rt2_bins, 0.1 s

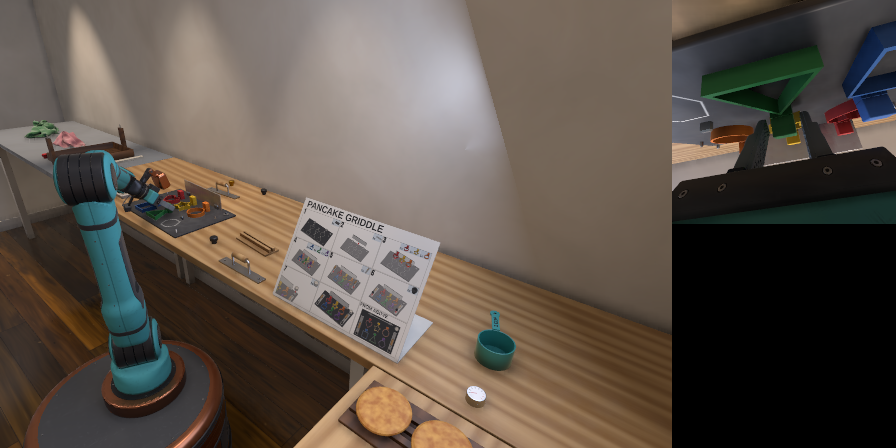R 450 345 36, 72 -7 -69, 9 100 0, 40. Base. Camera -375 -1085 695, 74 52 -43, 58 -81 3

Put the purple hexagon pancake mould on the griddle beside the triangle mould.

0 125 129 135 128 128 128 162 128 128 128
